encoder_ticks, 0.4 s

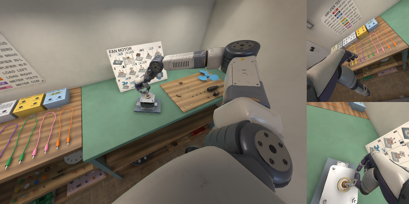R joints 109 63 -121 101 97 -43 5, 558 -288 81, -11 0 -99, 85 52 -9, 0, tips 17 35 106, 19 55 108, 7 45 63, -11 43 56, -22 42 51. L joints 91 96 -52 126 94 -89 31, 381 400 304, 0 0 -100, -100 0 0, 96, tips 15 12 123, 21 -106 124, 4 -106 125, -13 -107 122, -28 -104 102. Torso joints 617. Base. Camera 115 -47 529, 55 -40 -73, -59 -81 0
3292,2761,671,3203,3148,1557,2103,0,17,35,106,19,55,108,7,45,63,-11,43,56,-22,42,51,3078,3143,1460,3485,3120,1030,2405,96,15,12,123,21,-106,124,4,-106,125,-13,-107,122,-28,-104,102,617,0,0,2048

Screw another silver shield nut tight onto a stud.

3213,2748,761,3106,3366,1482,1707,6,17,32,107,18,59,108,7,45,63,-9,43,56,-21,41,51,3078,3142,1460,3485,3119,1030,2406,96,15,12,123,21,-106,124,4,-106,125,-13,-107,122,-28,-104,102,617,0,0,2048
